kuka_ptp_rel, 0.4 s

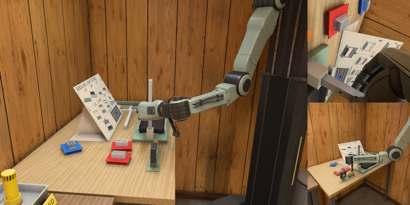R joints -11 20 66 -76 -89 11, 594 -146 146, -44 -86 -28, 89 -44 -5, 11, tips 19 39 148, 27 69 150, 5 69 149, -16 67 145. Torso joints 769. Base. Camera 1021 808 489, -41 -87 -27, -91 42 1

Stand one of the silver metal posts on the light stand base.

PTP_REL {A1 0.02, A2 0.08, A3 -0.39, A4 0.00, A5 0.08, A6 0.28}
GRIP(0.0)
SET_thumb({thumb_x 1.3, thumb_y -1.5, thumb_z 1.0})
SET_index({index_x 0.4, index_y 1.4, index_z 0.2})
SET_middle({middle_x -0.1, middle_y 0.9, middle_z 0.3})
